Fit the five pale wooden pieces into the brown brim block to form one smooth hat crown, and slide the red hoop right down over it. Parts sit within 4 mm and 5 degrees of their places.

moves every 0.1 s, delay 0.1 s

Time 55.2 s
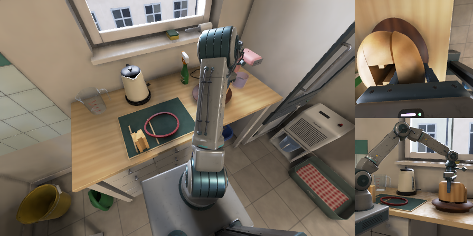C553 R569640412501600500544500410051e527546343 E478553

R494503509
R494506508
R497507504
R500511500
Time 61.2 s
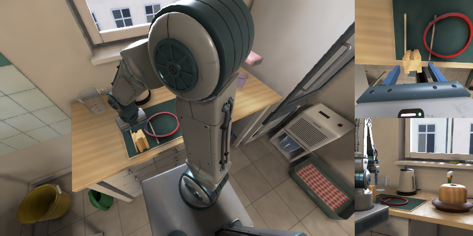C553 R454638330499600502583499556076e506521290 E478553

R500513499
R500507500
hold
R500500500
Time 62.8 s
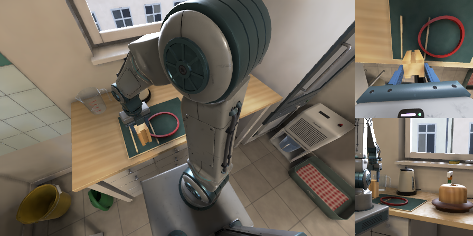C553 R460632336500600501582499557053e511520287 E478553

R542481538500503500500
R542482539500507500500
R542482539500513500500
R542482538500519499500
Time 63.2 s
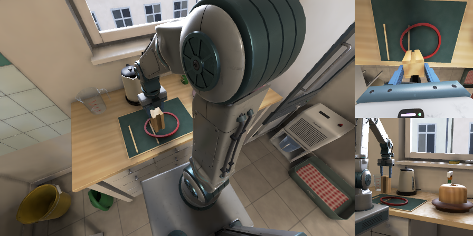C553 R477623351500600501584500554053e515519286 E478553

R542482538500523499500
R542482539501524500500
R542482539501525500500
R543482538500525500500
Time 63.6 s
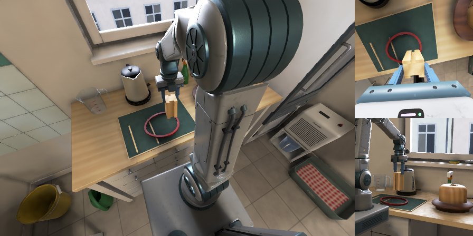C553 R492617365501600500595499530053e516519290 E478553

R542482538500524500500
R542482539500524500500
R542482538500524499500e495508527
R543482538500525499500
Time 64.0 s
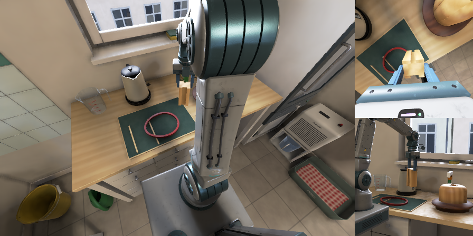C553 R512609383500600500600500491053e516521299 E478553

R542482538501524500500
R543483538501524500500
R544486539501525500500
R543489540500525500500
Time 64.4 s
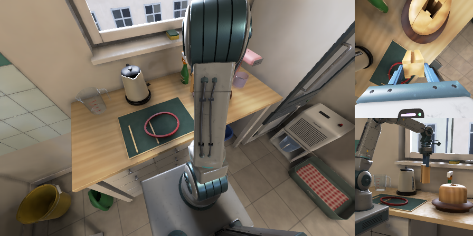C553 R529601398501600500591499458053e515526313 E478553

R544494540500525500500
R545498540500525499500
R545500539501525499500
R542500537501524500500
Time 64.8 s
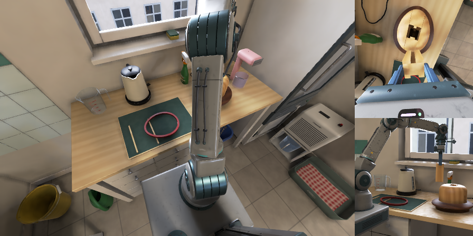C553 R547598414501600500570499428053e519536331 E478553

R534502530501520500500
R524505521500514500500
R512503511500507500500
R504500504
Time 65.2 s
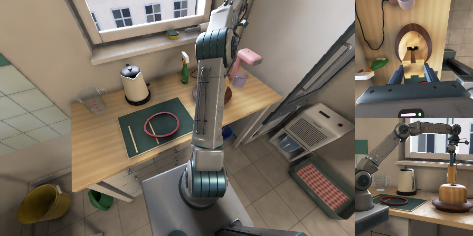C553 R561599426501600500547499412053e527549346 E478553

hold
hold
R500500500
hold
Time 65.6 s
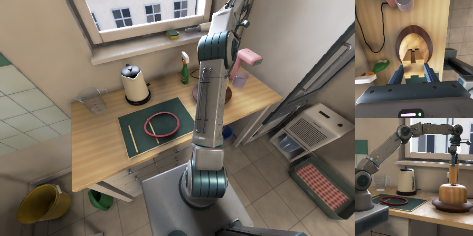C553 R562599428501600500545499411053e528550347 E478553

R500500500
R500505500499500499500
R500511501499501498500
R500513501
R500510500
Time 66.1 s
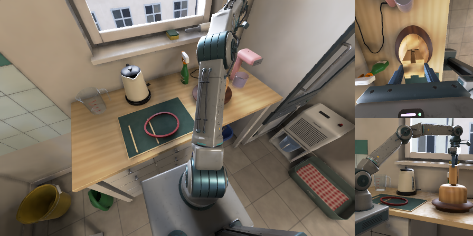C553 R563602428503600499545498411053e528551348 E478553

R500508499
R500510500
R499520501
R500530500
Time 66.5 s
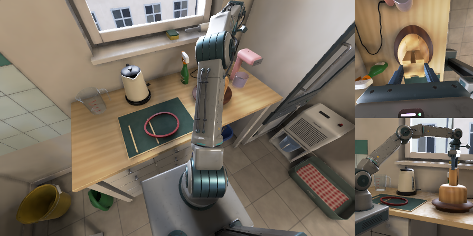C553 R563606428503600499544498410053e527551348 E478553

R500537500500500500500
R499537500
R499537500
R499535500
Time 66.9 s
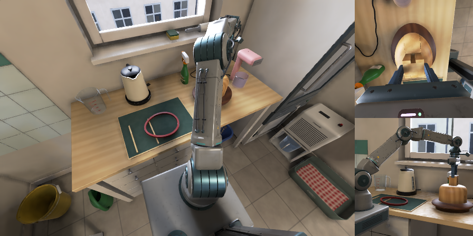C553 R563620428503600498544497410053e525552349 E478553

R500528500
R500519500
R500509500
hold
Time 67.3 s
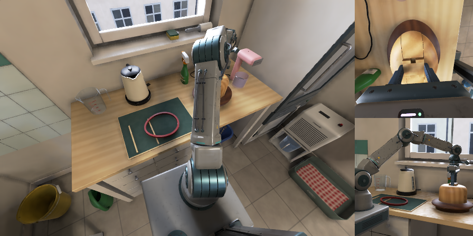C553 R563631428503600498545497411053e525555351 E478553

hold
R500504500499500500514
hold
hold
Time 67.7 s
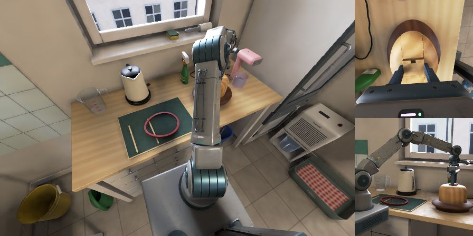C553 R563631428503600499545498411066e525555351 E478553

hold
R499502500499499500500
R493493497499493500500
R484483493499486500500
